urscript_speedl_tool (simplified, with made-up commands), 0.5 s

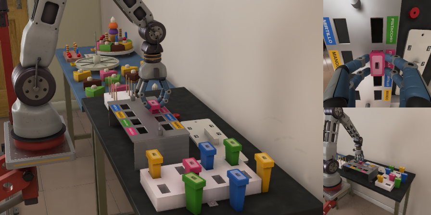R -36 573 1592, 0 100 -1, 95 0 31, 28, tips 18 -22 146, 18 23 146, -18 22 146, -18 -22 146. Camera 698, 0 35 94, 100 1 0

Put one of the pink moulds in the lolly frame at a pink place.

speedl(in_tool([0.000, 0.000, 0.026, 0.00, 0.00, 0.00]), a=5)
rq_move(228)
set_thumb([0.000, 0.000, 0.000])
set_index([0.000, 0.000, 0.000])
set_middle([0.000, 0.000, 0.000])
set_ring([0.000, 0.000, 0.000])
